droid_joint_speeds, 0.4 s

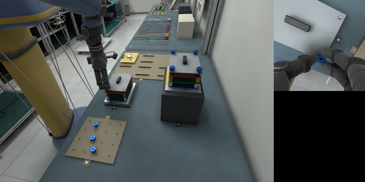R joints 83 71 -119 130 -63 -24 -129, 439 -404 107, 0 0 -100, 5 -100 0, 6, tips 0 -15 176, 15 12 178, -15 14 177. Torso joints 897. Base. Camera 569 -1029 538, 3 78 -62, 99 -10 -7

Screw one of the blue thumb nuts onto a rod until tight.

[-0.04, 0.02, 0.06, -0.02, -0.01, 0.02, 1.76, 1.00, 0.000, 0.000, 0.000, 0.000, 0.000, 0.000, 0.000, 0.000, 0.000, 0.000, 0.000, 0.000, 0.000]
